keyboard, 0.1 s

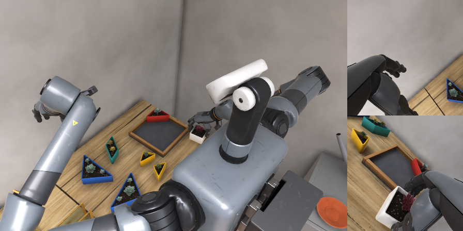R 183 1020 913, 0 100 0, -88 0 48, 64, tips 16 7 124, 27 87 125, 6 87 124, -13 41 58. L -306 647 588, 0 100 0, 73 -1 -68, 96, tips 17 13 122, 29 -106 123, 6 -107 125, -18 -107 121. Base. Camera 1117, 4 71 70, 100 -6 0

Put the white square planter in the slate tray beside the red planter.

R> a10 r5 w7 q2 x15
